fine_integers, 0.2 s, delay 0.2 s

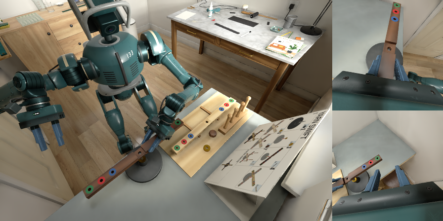R 434 -333 254, 68 -12 -72, -18 -98 -1, 43. L 517 -47 114, 15 -71 -69, -98 -21 0, 36. Base. Camera 849 -111 716, -58 27 -77, 48 88 -5
43402,-33253,25446,28441,-2661,11496,4251,51749,-4672,11431,19483,-15718,8381,3570,0,0,0

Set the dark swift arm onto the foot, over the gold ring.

43407,-33245,25446,28441,-2660,11496,4251,51776,-4691,8233,19471,-15691,8418,44,-4,1,0
